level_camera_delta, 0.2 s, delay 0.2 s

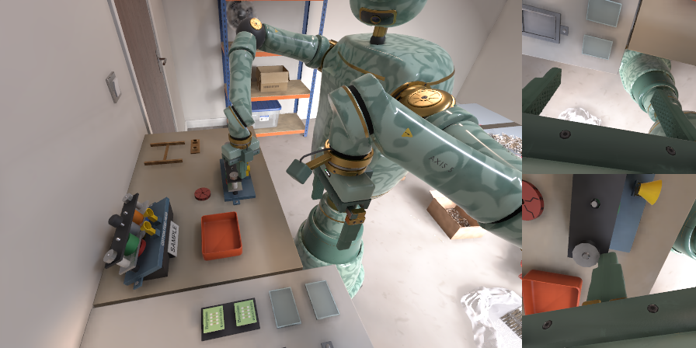R -54 525 642, 0 100 1, 80 -1 60, 0. L 132 351 309, 0 100 0, -20 0 98, 110. Base. Camera 1528, 1 63 77, 100 -2 0

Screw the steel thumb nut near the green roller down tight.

R488500481499500500501 L499501499 B500500500
